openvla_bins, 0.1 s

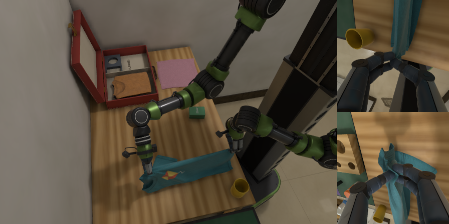R -81 237 953, 6 78 62, -26 -59 77, 0, tips 0 -5 140, 12 7 144, -12 8 144. L 277 158 1015, 7 78 62, -26 -58 77, 0, tips 0 3 140, 12 -5 143, -12 -6 144. Base. Camera 1050, 1 -60 -80

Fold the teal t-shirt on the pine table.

127 128 134 126 128 128 0 128 128 128 128 128 128 128 128 128 127 128 134 126 128 128 0 128 128 128 128 128 128 128 128 128 128 128 128
